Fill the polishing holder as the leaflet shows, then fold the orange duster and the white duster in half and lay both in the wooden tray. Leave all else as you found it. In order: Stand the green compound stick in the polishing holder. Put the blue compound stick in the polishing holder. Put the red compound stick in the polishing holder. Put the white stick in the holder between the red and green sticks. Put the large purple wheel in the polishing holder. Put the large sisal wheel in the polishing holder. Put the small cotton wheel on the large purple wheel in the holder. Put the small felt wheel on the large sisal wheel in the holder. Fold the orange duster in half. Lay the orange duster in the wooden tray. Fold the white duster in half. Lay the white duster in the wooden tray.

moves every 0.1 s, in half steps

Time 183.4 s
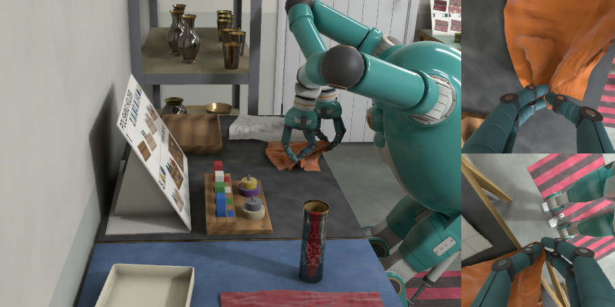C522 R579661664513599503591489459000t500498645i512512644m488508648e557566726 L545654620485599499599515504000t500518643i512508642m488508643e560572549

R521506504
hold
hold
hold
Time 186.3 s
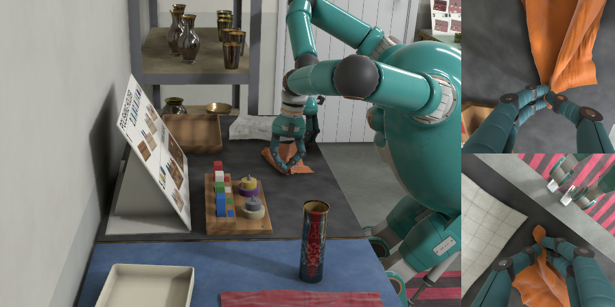C522 R557658663500600499567500425000t500500644i512512644m488509648e559562728 L536656609490599500599510504000t500518643i512508642m488508643e566575540

L496514501500500484500t500484494i500504496m500505496
Lt500494500i500487502m500487502
Lt500501503i500476504m500477504
Lt500503503i500474504m500474504
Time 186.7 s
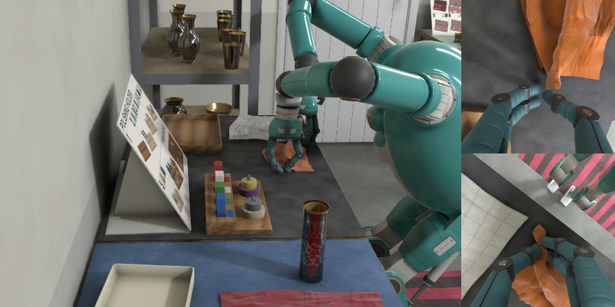C522 R557658663500600500567500425000t500500644i512512644m488509647e559562728 L536657609495600500600505504006t500517644i512493645m488493645e564576542

Lt500505502i500480502m500481502
Li500491501m500491501
Lt500501500i500498500m500498500
Lt500504500i500497500m500496500
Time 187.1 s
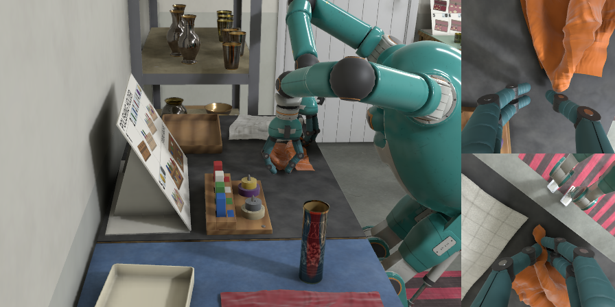C522 R557658663500600500567500425000t500500644i512512644m488509647e559562728 L536657609495600500600506504023t500520645i512480647m488480647e564576542

Lt500507500i500494500m500494500
L498500501
hold
hold
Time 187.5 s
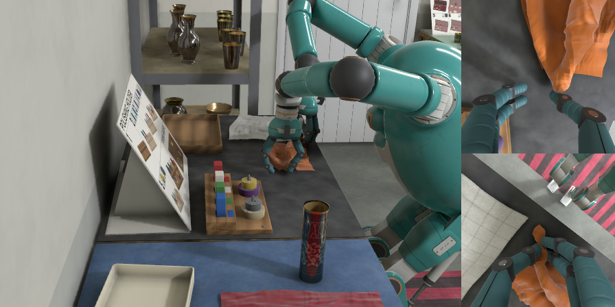C522 R557658663500600500567500425000t500500644i512512644m488509647e559562728 L536657609494600500600506504036t500527645i512474647m488474647e564576542

hold
L503498500t500502500i500498500m500498500
L507482502500492497500
L513466503499482493500t500503500i500497500m500497500
L517464505501474492500
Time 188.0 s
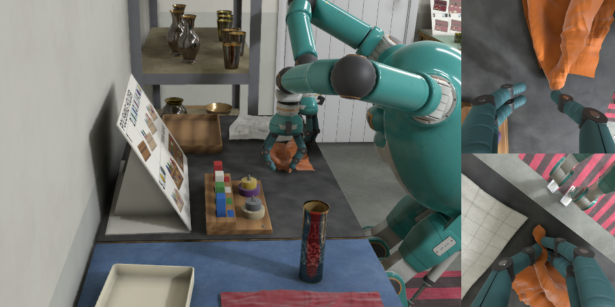C522 R557658663500600500567500425000t500500644i512512644m488509647e559562728 L538653609497600499599503510039t500529646i512472647m488473647e565575542

L519474505501468494500t500501500e508480501
L521486506500466497500
L520496509502466499500
L520500509500466500500
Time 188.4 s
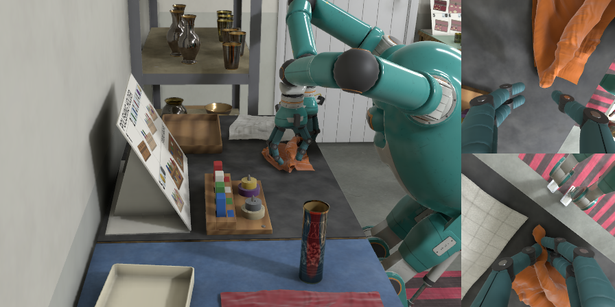C522 R557658663500600500567500425000t500500644i512512644m488509647e559562728 L542650611500600500594500535042t500530646i512471647m488471647e566572542

L520502509500466500500
L520502509500466500500
L522502508500466500500
L519502508500466500500
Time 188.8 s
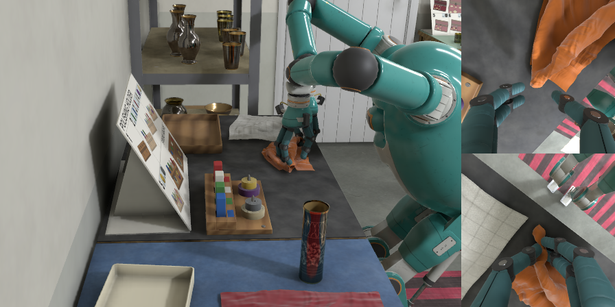C522 R557658663500600500567500425000t500500644i512512644m488509647e559562728 L547650613500600500582500557042t500530646i512471647m488471647e565572543

L519502508500464500500e499490506
L520502509500464500500e499488508
L520502509500466500500
L519504508500468500500
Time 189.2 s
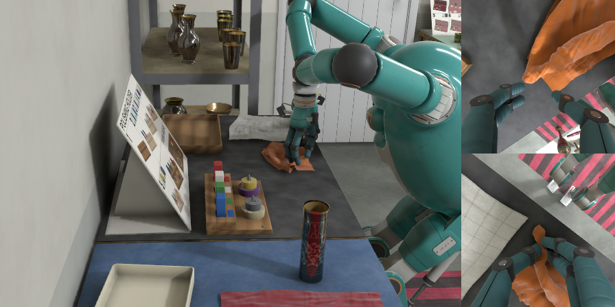C522 R557658663500600500567500425000t500500644i512512644m488509647e559563728 L551651614500600500564500577042t500530646i512471647m488471647e565570544

L516502507500472500500
L511500504500484500500
L503500500500494500500
hold
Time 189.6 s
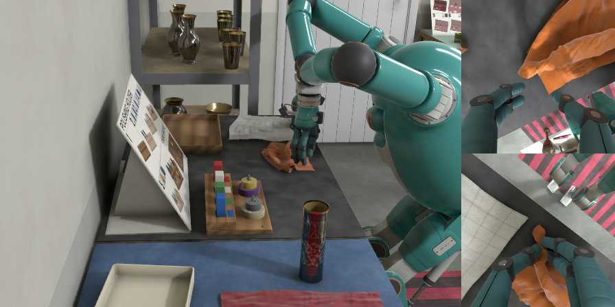C522 R557658663500600500567500425000t500500644i512512644m488509647e559562728 L553651615500600500553500585042t500530646i512471647m488471647e565570545

hold
hold
hold
L498500501
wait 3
L508510514500512500500t500499500i500501500m500501500
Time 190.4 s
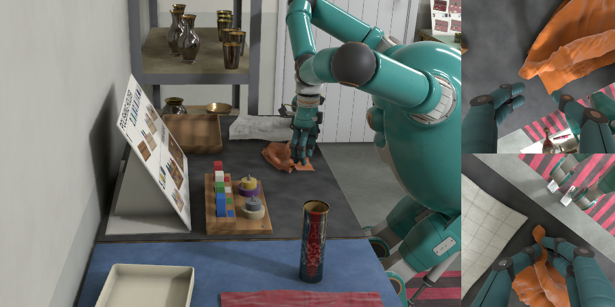C522 R557658663500600500567500425000t500500644i512512644m488509647e559562728 L553651615500600500553500585042t500530646i512471647m488471647e565570545

L517518527498522501500
L518524529498524501500t500495499i500504499m500504499
L515524521500518500500t500499500i500501500m500501500
L509524511500510500500i500501500e487504518
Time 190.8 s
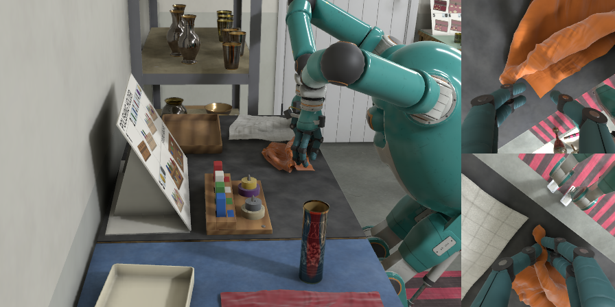C522 R557658663500600500567500425000t500500644i512512644m488509647e559562728 L556656621500600499566501575037t500527645i512473646m488473647e560571551

L503522503500504500500
L500522500
L500520500
L500512500
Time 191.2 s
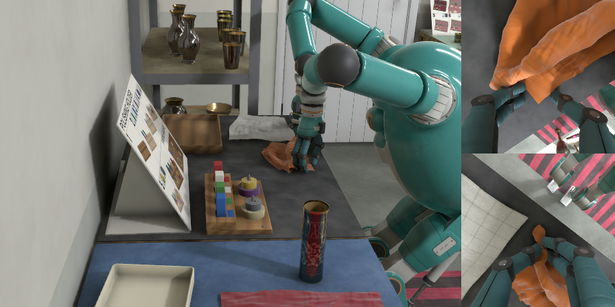C522 R557658663500600500567500425000t500500644i512512644m488509647e559563728 L557660621499600499567501574038t500528645i512473646m488473647e558572552

hold
hold
Lt500497500i500504500m500505499
L500506500t500496500
Lm500506499
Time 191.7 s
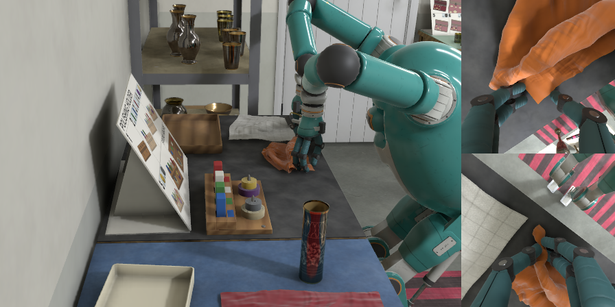C522 R558658663500600500567500425000t500500644i512512644m488509647e559563728 L557660621499600499567501574036t500527645i512472647m488476646e558572552

Lt500496500i500505500m500504500
Lt500495500i500501500m500504500
Li500501500m500504501
L497506500t500495500m500504501
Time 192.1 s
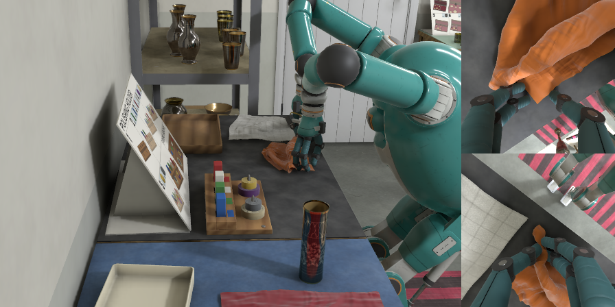C522 R558658663500600500567500425000t500500644i512512644m488509647e559563728 L557660621499600499567501574033t500526646i512471647m488481647e558572552

Lt500494500i500501500m500504500
Li500501500m500506500
Lt500494500m500506500
Lt500493499m500505500
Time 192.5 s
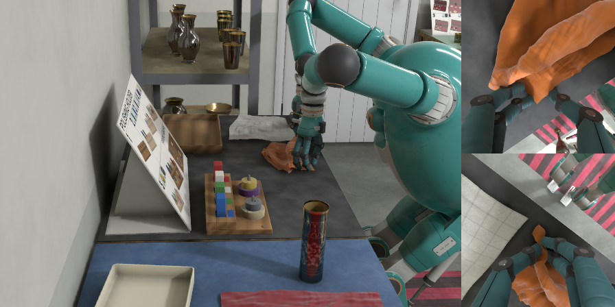C522 R558658663500600500567500425000t500500644i512512644m488509647e559563728 L557660622500600500567500574029t500525646i512471647m488487647e558572552

Lt500493499m500506500
Lt500492499m500506500
Lm500506500
Lt500493499m500506499
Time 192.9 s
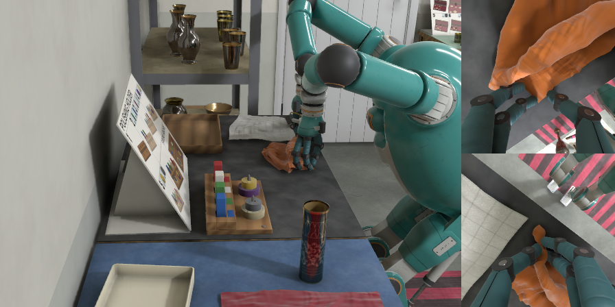C522 R558658663500600500567500425000t500500644i512512644m488509647e559563728 L557660622500600500567500574023t500522646i512471647m488493647e558572552

Lt500493499m500506499
L496506495t500493499m500506500
Lt500493499
Lt500493499
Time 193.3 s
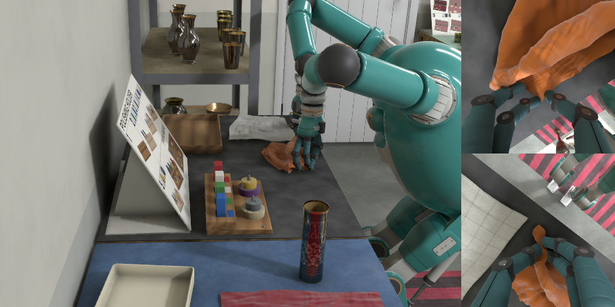C522 R557658663500600500567500425000t500500644i512512644m488509647e559563728 L557660621500600499567501574014t500517646i512473647m488498647e558572552

Lt500494500
Lt500495500
Lt500494500
Lt500493499
L499506498t500493499
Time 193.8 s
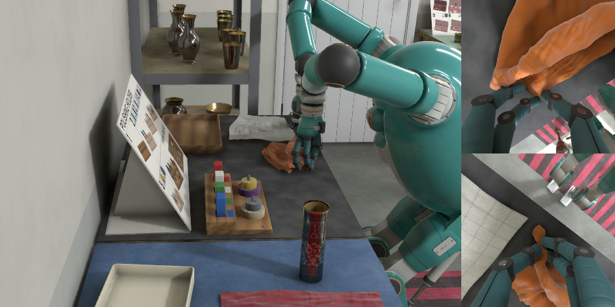C522 R558658663500600500567500425000t500500644i512512644m488509647e559563728 L557660622500600499567501574010t500512646i512473647m488498647e558572552

Lt500493499
L499504498t500493499
Lt500493499
Lt500492499
Lt500492499
Lt500493497i500503499m500505497
L496506495t500484491i500511497m500513493
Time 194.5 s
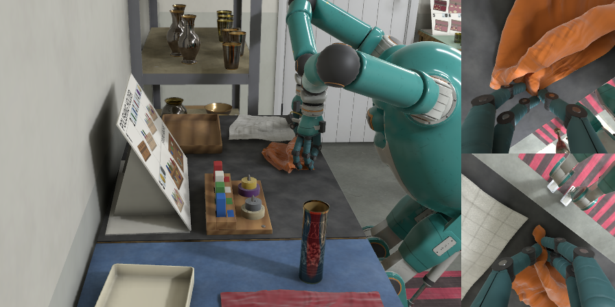C522 R558658663500600500567500425000t500500644i512512644m488509647e559563728 L557659622500600499567501574006t500508647i512474646m488496648e558572553

Lt500476485i500518495m500520489
Lt500474483i500519494m500523487
Lt500478487i500512496m500522488
Lt500482489m500520489
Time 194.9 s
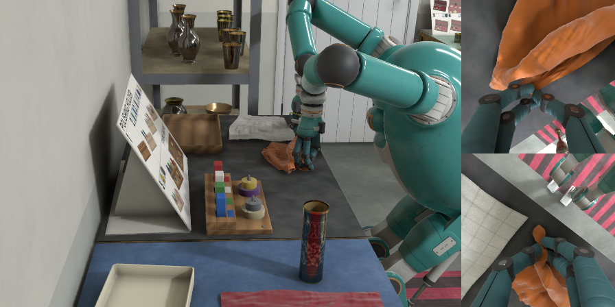C522 R557658663500600500567500425000t500500644i512512644m488509647e559563728 L557660621500600499567501574000t500499642i512486643m488499647e558572552

hold
Li500508497
L500500500t500482488
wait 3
R498490501 L499486498
R497478500 L497474497
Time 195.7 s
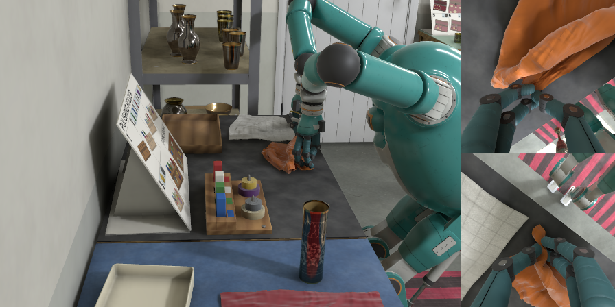C522 R557657663500600500567500425000t500500644i512512644m488509647e559562728 L557658621500600499567501574000t500496641i512489642m488501646e558572552

R497470500 L496468495t500483489
R497472500 L496468495i500506498
R497472500 L496468495t500485490
R497476500 L497472497
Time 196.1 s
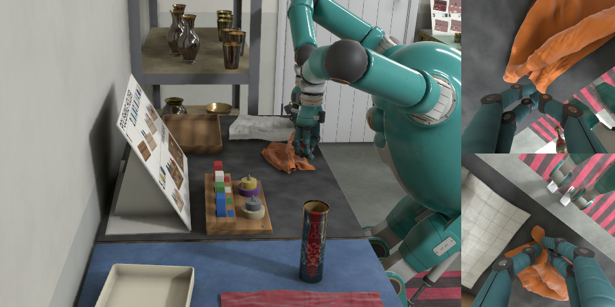C522 R557651663500600500567500426000t500500644i512512644m488509647e561560730 L556651620499600499567501574000t500496641i512489642m488501646e561569550

R497486500 L499484498t500486490m500516490
Lm500514490
L500500500
Lt500491495i500501500m500510494
Lt500495496i500499501m500507496
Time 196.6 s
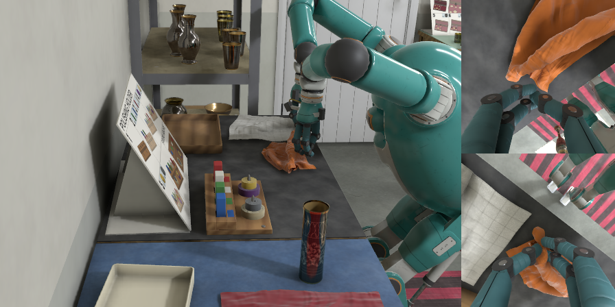C522 R556649663500600500567500425000t500500644i512512644m488509647e562559731 L556650620499600499567501574000t500496641i512488643m488500645e562569549

Lt500506500i500494502m500497499
Lt500524503i500485503m500480502
Lt500533504i500480503m500469503
Lt500536505i500483502
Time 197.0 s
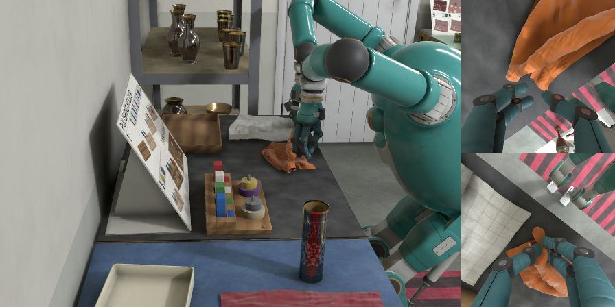C522 R556649663500600500567500425000t500500644i512512644m488509647e562559731 L556650620499600499567501574026t500520644i512473646m488480647e562568549

Lt500523502m500479501
Lt500511500
Lt500504500m500495499
L500502500500498500500e501492502
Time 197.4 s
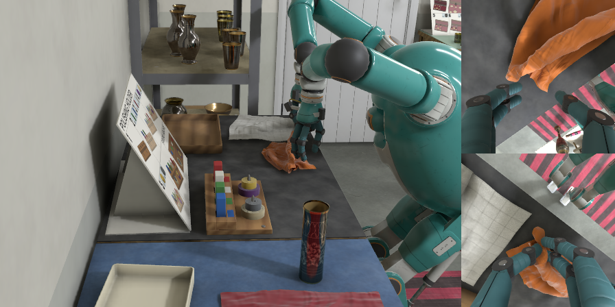C522 R556649663500600500567500425000t500500644i512512644m488509647e562559731 L556650620500600499567501574053t500536645i512467647m488466647e562568549

L500504503500486500500
L499508508500472500500
L499512511500464500500t500499500m500501499
L499510511500464500500
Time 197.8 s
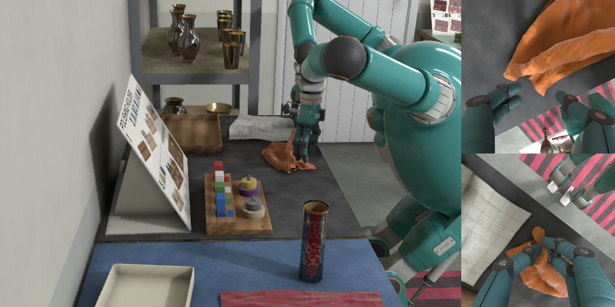C522 R556650663500600500567500425000t500500644i512512644m488509647e562559730 L556651622500600499550501587052t500536645i512467646m488466646e561568551

L499510511500464500500
L499512511501464502500
L500516510501470502500e493498516
L501520507500478500500
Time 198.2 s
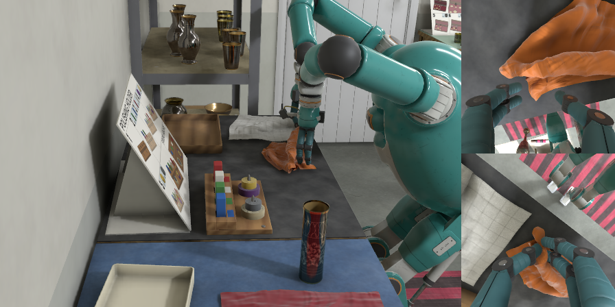C522 R556650663500600500567500425000t500500644i512512644m488509647e562559730 L556655624500600499528501596052t500535645i512467647m488467646e559568554

L500522503500488500500
L498522501
L500522500
L500520500
